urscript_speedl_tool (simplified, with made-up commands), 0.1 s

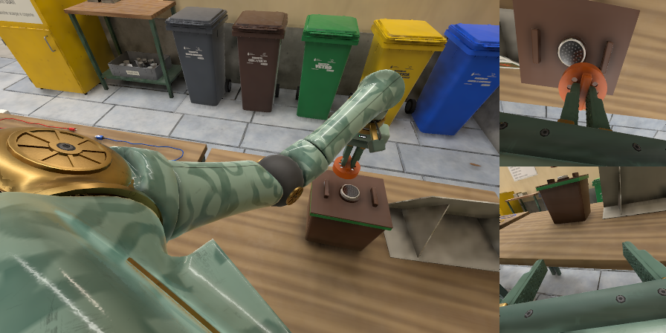R 381 647 -85, -8 15 99, 100 -2 8, 110. L 266 459 452, 0 100 1, -96 0 30, 11. Base. Head 48 47. Camera 739, 0 73 69, 100 0 0

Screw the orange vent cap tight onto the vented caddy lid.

right: speedl(in_tool([0.000, 0.000, 0.000, 0.00, 0.00, 0.00]), a=5)
right: rq_move(0)
left: speedl(in_tool([0.051, -0.037, 0.087, -0.02, 0.02, -0.17]), a=5)
left: rq_move(254)
set_base([0.000, 0.000, 0.00])
set_head([0.00, 0.00])
